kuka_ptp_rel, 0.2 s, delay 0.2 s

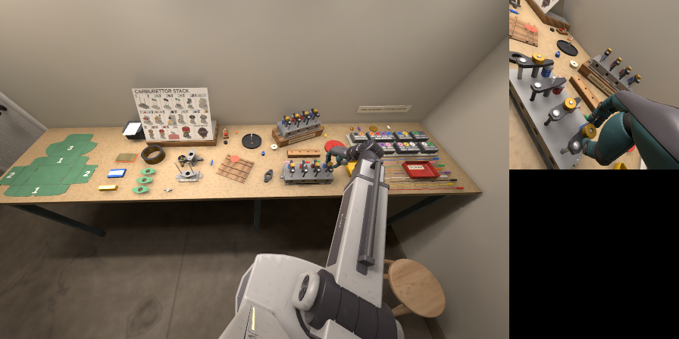R joints 9 87 66 30 -65 -57, 661 3 979, -1 0 -100, 75 66 -1, 28, tips 15 26 122, 24 69 123, 7 69 123, -9 32 78, -18 33 70. Torso joints 709. Base. Camera 22 195 1679, 54 20 -82, 34 -94 0

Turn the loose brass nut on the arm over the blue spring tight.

PTP_REL {A1 -0.28, A2 0.22, A3 44.4, A4 0.23, A5 -13.60, A6 -17.44}
GRIP(27.2)
